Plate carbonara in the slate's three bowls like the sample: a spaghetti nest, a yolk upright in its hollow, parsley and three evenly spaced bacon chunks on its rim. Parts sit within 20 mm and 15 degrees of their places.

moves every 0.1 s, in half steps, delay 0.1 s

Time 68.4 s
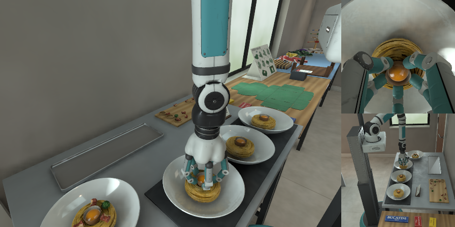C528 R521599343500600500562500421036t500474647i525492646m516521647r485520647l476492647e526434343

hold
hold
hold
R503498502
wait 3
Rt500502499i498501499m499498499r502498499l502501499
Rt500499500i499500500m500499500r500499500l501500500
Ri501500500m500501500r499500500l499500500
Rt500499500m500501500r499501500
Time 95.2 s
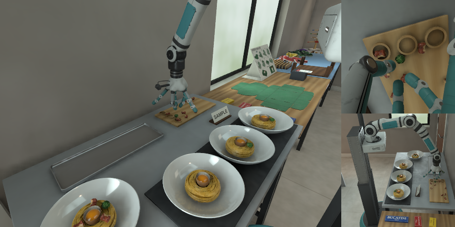C528 R506597455500600500541500591023t500480647i611464631m511516647r489516647l393465634e548452410

R499554502
R500536500
R503522499
R503514499
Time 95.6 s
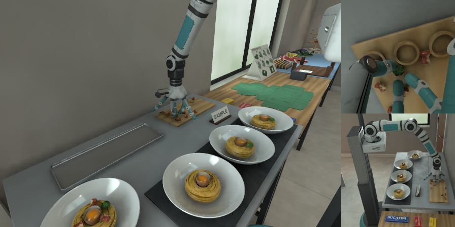C528 R505606455500600500541500591023t500480647i611464631m511516647r489516647l393465634e547461411

hold
R501500498
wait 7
Rt500504500m498497500r502496500l494498495
Rt500506500m497495500r503495500
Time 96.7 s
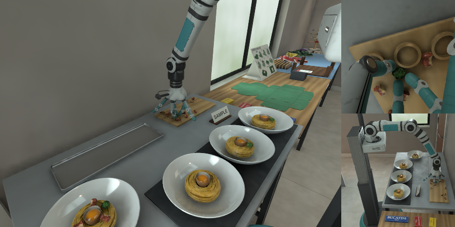C528 R505607455500600500541500591023t500480647i611464631m511516647r489516647l393465634e547462411

Rr503495500
Rt500506499m497495499r504495499
Rt500503498i501500499m498498498r502497498
Rt500503498i499500500m498498498l500501500
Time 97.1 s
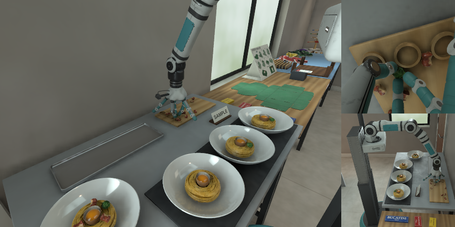C528 R505607455500600500541500591015t500485648i611464631m509513648r491512648l389464631e547462411

R503486499i499500501l501500501
R503464499i499500501
R503440492500496500500
R506430480500490500500l501500500
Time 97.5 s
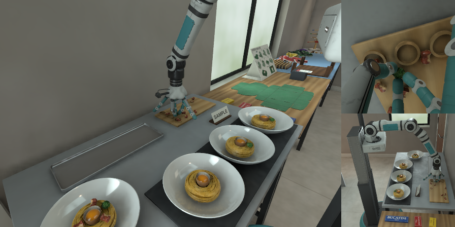C528 R505602455500600500540500591015t500485647i609465633m509513647r491512647l391464632e547456411

R510434456500474500500
R516454426500452500500
R519474407500436500500l502501502
R519488400498428499500
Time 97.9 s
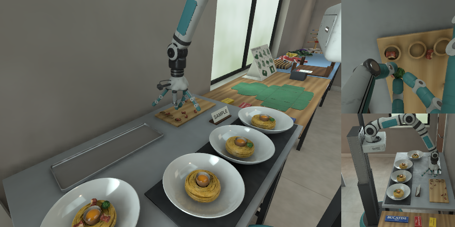C528 R507591446500600500522500598015t500485647i609464633m509513647r491512647l392465633e547443407

R520496402498424499500
R520498402500422500500
R521498401500422500500
R520498398498420499500
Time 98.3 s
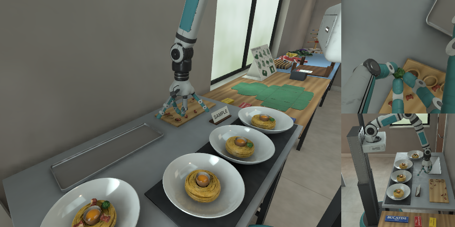C528 R511590423500600500461499592014t500485647i609464633m509513647r491512647l394465635e543433396

R522498396498418499500
R522498396500418500500
R524500393499416502500
R523500390499414502500
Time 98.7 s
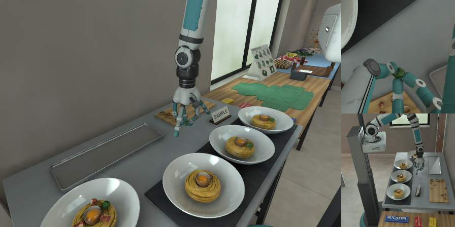C528 R515590400500600500415500553014t500485647i609464633m509513647r491512647l394465635e538429385

R523498390500412500500
R523498390500412500500
R522498389498412499500
R523498390498412499500
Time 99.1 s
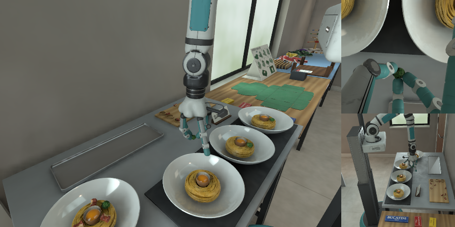C528 R520590377500600500400500491014t500485647i609464633m509513647r491512647l394466635e533426370

R524498389500414500500
R524498389499414502500
R525502391500422500500
R526506397500436500500
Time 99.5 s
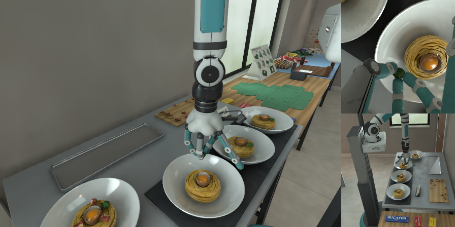C528 R524590353500600500425500434014t500485647i609464633m509513647r491512647l394466635e530426350

R521510415500458500500
R515516445500480500500
R509516472
hold
